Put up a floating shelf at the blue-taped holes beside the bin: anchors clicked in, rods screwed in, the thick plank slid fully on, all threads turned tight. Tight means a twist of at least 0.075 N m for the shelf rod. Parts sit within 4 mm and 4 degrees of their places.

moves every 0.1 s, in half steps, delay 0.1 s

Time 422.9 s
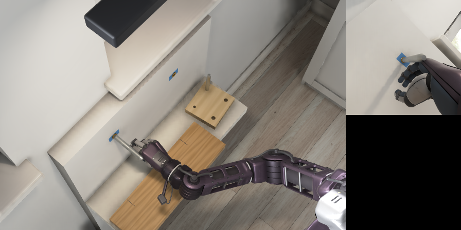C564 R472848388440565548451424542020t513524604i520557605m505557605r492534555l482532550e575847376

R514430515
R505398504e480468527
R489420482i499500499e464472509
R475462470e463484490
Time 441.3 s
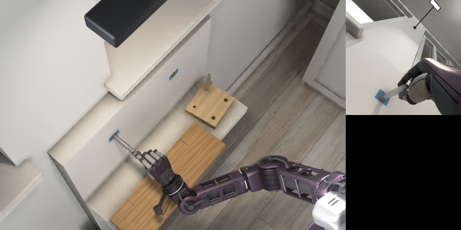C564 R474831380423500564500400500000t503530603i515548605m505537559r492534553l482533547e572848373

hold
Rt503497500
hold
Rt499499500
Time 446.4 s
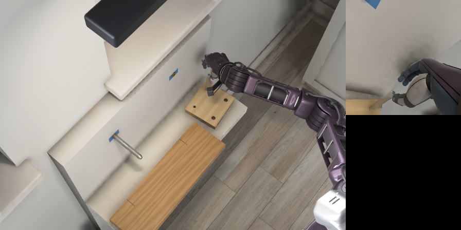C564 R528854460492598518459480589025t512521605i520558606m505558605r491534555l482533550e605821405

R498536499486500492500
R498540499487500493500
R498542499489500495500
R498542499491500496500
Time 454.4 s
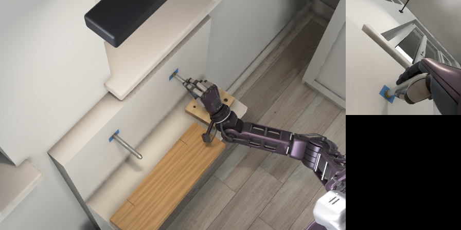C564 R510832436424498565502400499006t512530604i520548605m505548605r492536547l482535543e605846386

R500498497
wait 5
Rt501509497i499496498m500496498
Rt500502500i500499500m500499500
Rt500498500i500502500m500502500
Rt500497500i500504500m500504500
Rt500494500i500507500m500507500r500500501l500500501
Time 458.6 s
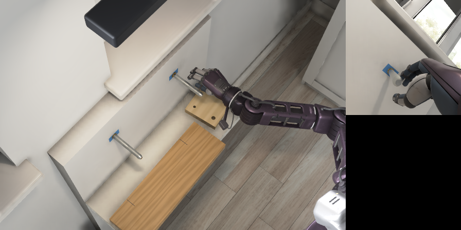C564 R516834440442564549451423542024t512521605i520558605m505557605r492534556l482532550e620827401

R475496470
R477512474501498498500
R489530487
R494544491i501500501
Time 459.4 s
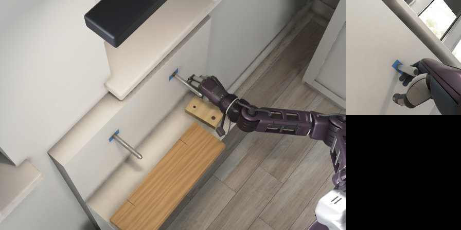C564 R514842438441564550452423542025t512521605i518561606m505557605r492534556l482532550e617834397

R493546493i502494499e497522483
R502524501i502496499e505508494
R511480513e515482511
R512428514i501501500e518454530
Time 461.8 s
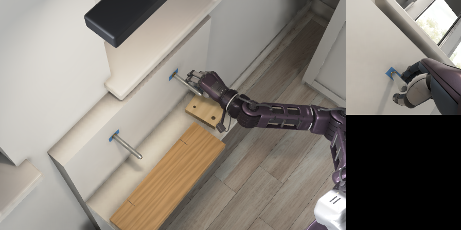C564 R514834437442564550451423542023t512521605i518557605m505557605r492534556l482532550e617829400

R494552495
R494554495
R492554494i502496500
R493554493
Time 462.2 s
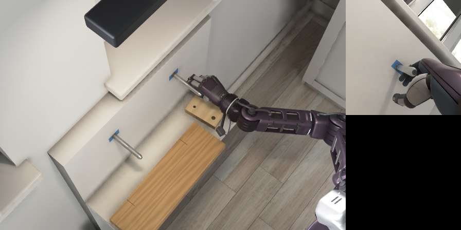C564 R514842438441564550452423542025t512521605i518561605m505557605r492534556l482532550e618833397

R493550493i502495500
R502524501i502496499
R509482511
R514430515e517450532
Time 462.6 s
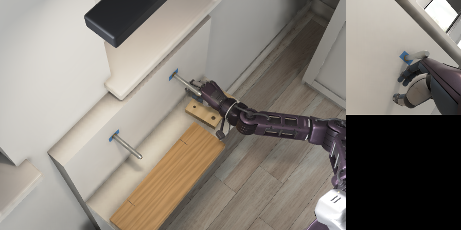C564 R514848438441565548451424542023t512521605i521556605m505557605r492534556l482532550e618835396

R508400506i499502500e512434541
R504426498i499502501
R500466497i499502501
hold
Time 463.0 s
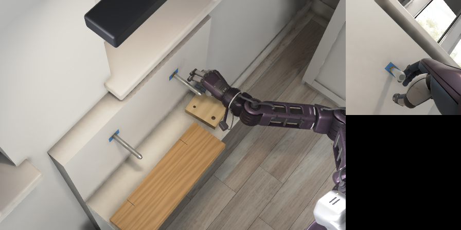C564 R515834440441564549451423541023t512521605i520557605m505557605r492534556l482532550e620826401

hold
hold
R486496482
R475496470
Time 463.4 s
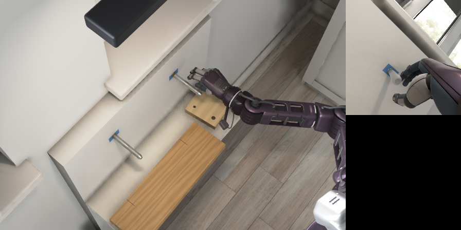C564 R515834439441564549451423541024t512521605i520558606m505557605r492534556l482532550e619826401

R477510474
R491530486
R494546491
R495550494
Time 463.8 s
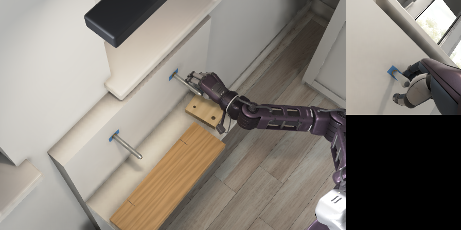C564 R514837437442564550452423542025t512521605i518561606m505557605r492534556l482532550e617830400

R494552495
R494552495i502495499
R493552493i503495499e497522483
R495546494i502495499e498518486
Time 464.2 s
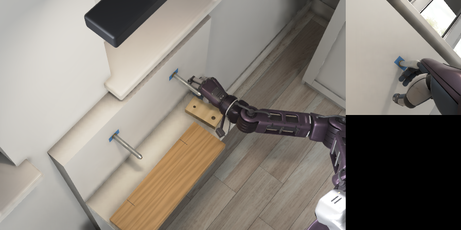C564 R514845438441564549452423543024t512521605i519558605m505557605r492534556l482532550e617834396

R502522501i502496499e505502496
R511482513e515482511
R514428515i500499500e518452530
R506398502i499502501e510442537
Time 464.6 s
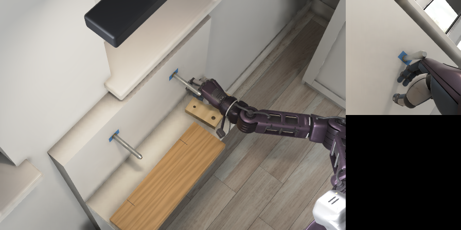C564 R515843440441564549451423541022t512521605i521555604m505557605r492534556l482532550e619831398

R489420482i499503501e494460528
R475464470e480490510
R480506476e484512495
R491530486e494520488
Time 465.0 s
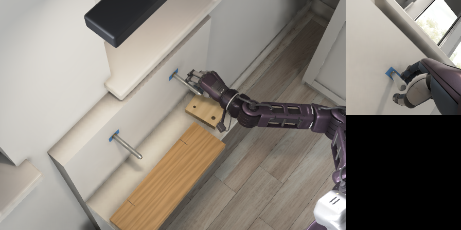C564 R513834438442564550451423542023t512521605i519556605m505557605r492534556l482532550e618827401

R494544491i502502500e499524484
R494550495e499524484
R494552495i502498500e499526484
R492556494i502496500e497528483
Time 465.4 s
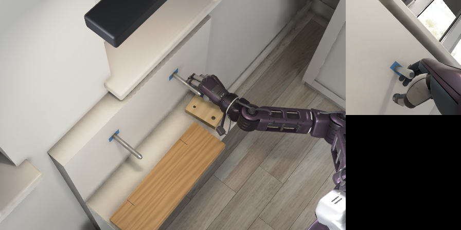C564 R514841438441564550452423542025t512521605i519561605m505557605r492534556l482532550e618831398

R493554493i502495500e496528482
R495548494e496522482
R502524501i501496500e505506494
R508486513e511484508
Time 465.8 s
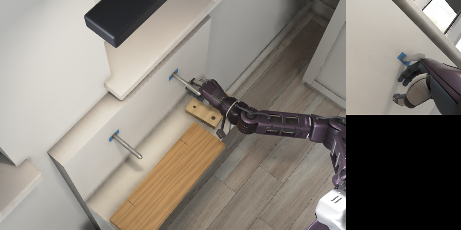C564 R514848438440564548451424542023t512521605i521556605m505557605r492534556l482532550e618835396

R509434514e514456528
R505404504i500501500e510440537
R490422483i499502500
R478462469
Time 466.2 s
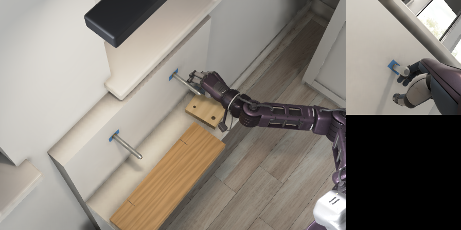C564 R515834439441564549451423541023t512521605i520556605m505557605r492534556l482532550e619826401

R479506475
R488530486
R494544491i502502500
R494552495
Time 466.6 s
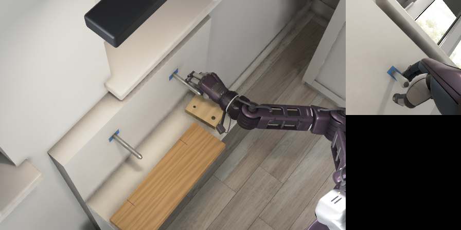C564 R514836437442564550452423542026t512521605i518562606m505557605r492534556l482532550e617829400

R495554496i503495499
R494560495i503492499
R493558493i503490499
R495552494i502490499e498520486
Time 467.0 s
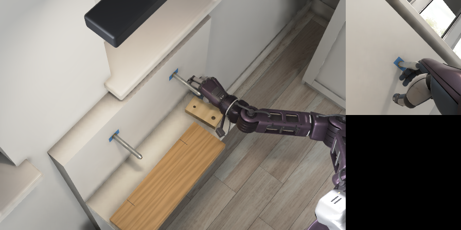C564 R514844438441564549453423542025t512521605i520560605m505557605r492534556l482532550e618834397

R502526501
R508490513i500496500
R509434514i500499500
R505404506i500501501
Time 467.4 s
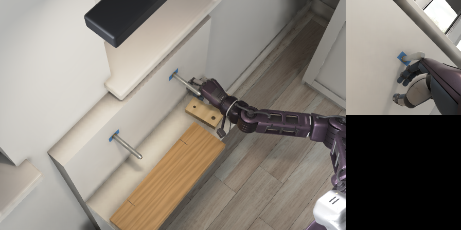C564 R515843440441564549451423541021t512521605i521553605m505557605r492534556l482532550e619831398

R503424500i499504501
hold
R500494497i499503500
hold
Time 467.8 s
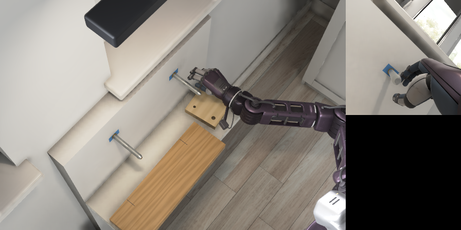C564 R515834440441564549451424541023t512521605i520557605m505557605r492534556l482532550e620826402

Ri500501500
Rt500499500i500502500
Rt500492501i499510502m500494497
Rt500481501i497521501m499482481
Rt500473500i495526499m500481468
Rt501476498i495522497m499488467
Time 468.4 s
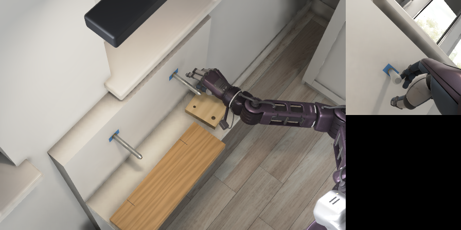C564 R515834440441564549451423541041t512505606i517577607m504541587r492534556l482532550e620826401

Rm500496477
Rt500493498i497504498m501500489
Rm501499495
hold
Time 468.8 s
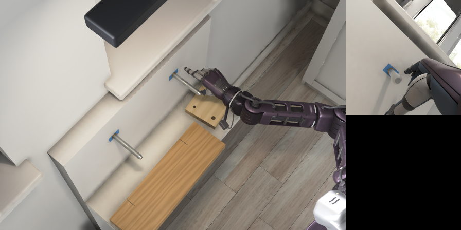C564 R515834440441564549451423541059t513490603i513586605m505537564r492534556l482532550e620826401

Ri500503499
Rm500500499
hold
hold
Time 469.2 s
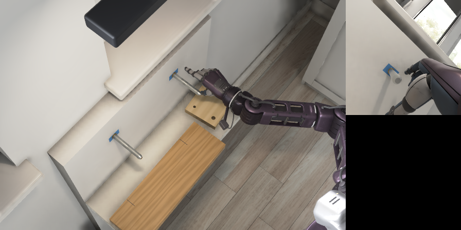C564 R515834440441564549451423541060t512490603i513588604m505537562r492534556l482532550e620826401

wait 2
R501498496504500505500t500509501i500495501
R503498492509500511500t500517501i500488501
R507498490514500518500i500488501e508534476
R509498487521500522500t500513500i500491499e507546466
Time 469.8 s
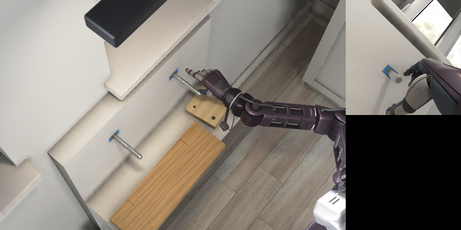C564 R516833439437558552456419538041t512503604i513577606m505537562r492534556l482532550e621829399

R511496485523500526500t500514500i500491499e504560454
R511498485523500529500t500514500i500489500e498572442
R512498487525502530500t500512500i500487500e491572437
R512502487526502529500t500509500i500488500
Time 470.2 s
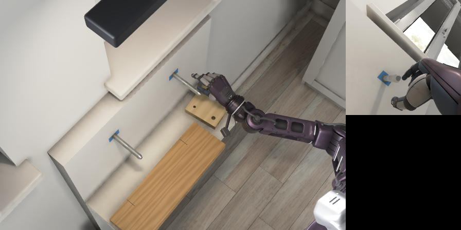C564 R518832437429537560472407524019t512518604i513564605m505537562r492534556l482532550e621842389

R512502487524502528500t500499500i500498500
R508500486524500528500t501505499i501493499m500500499r500500499l500501500
R501498481524500528500t500499500i500498500m499500500
R494498474522498524500t501506499i501492499m500500499
